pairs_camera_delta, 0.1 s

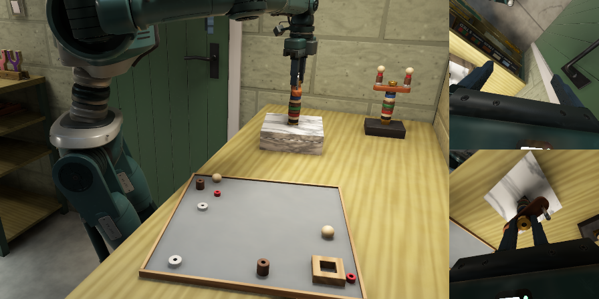R 212 -203 1075, -1 92 40, 60 -32 74, 25. L -57 -437 1330, -1 92 40, -12 -40 91, 110. Base. Camera 436, 1 -92 -40

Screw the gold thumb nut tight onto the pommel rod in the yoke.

R: position x=+0 y=+0 z=+0 rotation rx=-0.3 ry=+25.7 rz=+11.2 grip=-25 | base forward=+0 left=+0 turn_left=+0.0
